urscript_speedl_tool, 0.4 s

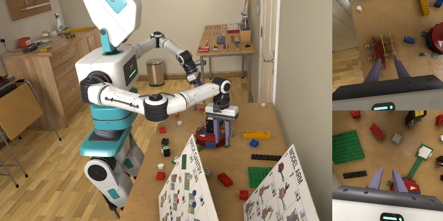R 173 708 1153, 0 100 0, -86 0 52, 35. L 147 698 1623, 34 93 -9, -25 0 -97, 46. Base. Camera 1607, -4 42 91, 99 10 0

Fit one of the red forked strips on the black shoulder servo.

speedl(in_tool([0.000, 0.000, 0.000, 0.00, 0.00, 0.00]), a=5) # right
rq_move(185) # right
speedl(in_tool([-0.116, -0.072, 0.082, 0.02, 0.12, -0.07]), a=5) # left
rq_move(163) # left
set_base([0.000, 0.000, 0.000])
